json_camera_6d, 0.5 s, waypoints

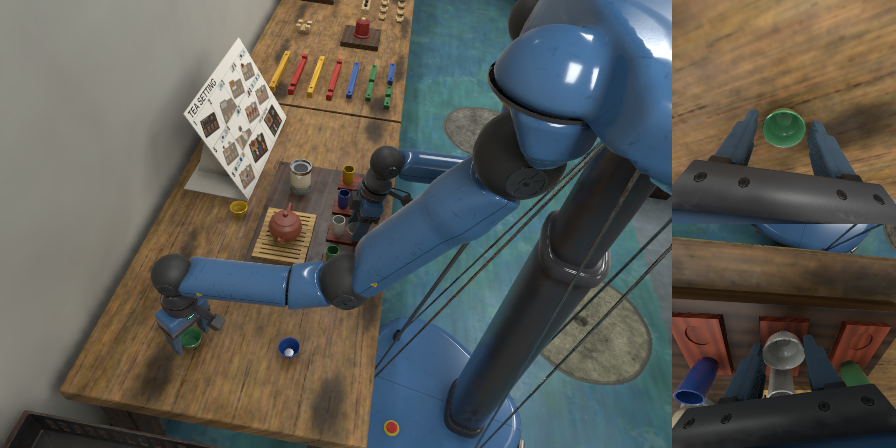R 51 12 1239, -28 67 69, 11 73 -67, 45. L -315 243 1048, -8 68 73, -63 54 -56, 60. Base. Camera 985, 8 -68 -73
{"right": {"position": [0.051, 0.012, 1.239], "rotation": [0.955, 0.113, 0.275, 0.106, 0.734, -0.671], "gripper": 0.045}, "left": {"position": [-0.315, 0.243, 1.048], "rotation": [0.777, 0.501, -0.383, -0.625, 0.539, -0.564], "gripper": 0.060}, "base": [0.000, 0.000, 0.000]}

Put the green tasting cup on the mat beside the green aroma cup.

{"right": {"position": [0.052, 0.012, 1.239], "rotation": [0.955, 0.113, 0.275, 0.106, 0.734, -0.671], "gripper": 0.040}, "left": {"position": [-0.315, 0.246, 1.051], "rotation": [0.777, 0.500, -0.383, -0.626, 0.539, -0.564], "gripper": 0.040}, "base": [0.000, 0.000, 0.000]}
